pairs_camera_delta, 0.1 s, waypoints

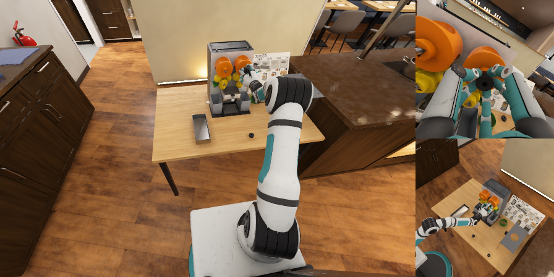R 237 -418 964, -16 -77 61, 88 17 44, 26, tips 0 -22 146, 21 -8 146, 15 14 146, -8 18 146, -20 -5 146. Base. Head -9 52. Camera 823, 0 -62 -78

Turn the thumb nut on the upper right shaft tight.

position x=-2 y=+0 z=-2 rotation rx=-0.1 ry=-0.8 rz=+0.3 grip=-15 thumb thumb_x=+0 thumb_y=+5 thumb_z=-2 index index_x=-7 index_y=+4 index_z=-3 middle middle_x=-6 middle_y=-5 middle_z=-3 ring ring_x=+2 ring_y=-8 ring_z=-3 little little_x=+8 little_y=+0 little_z=-3 | base forward=+0 left=-1 turn_left=+0.0
